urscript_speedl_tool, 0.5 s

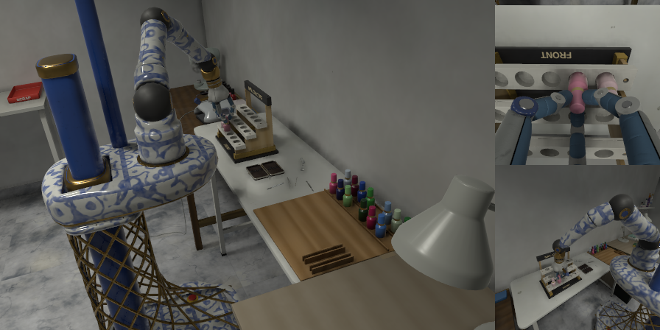R -150 655 1709, 18 98 4, 18 -8 98, 14, tips 0 -15 146, 14 7 146, -12 7 146. Base. Camera 778, -4 46 89, 100 9 0

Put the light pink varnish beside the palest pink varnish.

speedl(in_tool([0.001, -0.001, 0.010, 0.00, 0.00, 0.00]), a=5)
rq_move(226)
set_thumb([0.000, -0.021, 0.008])
set_index([0.021, 0.012, 0.010])
set_middle([-0.022, 0.015, 0.010])
set_base([0.000, 0.000, 0.000])
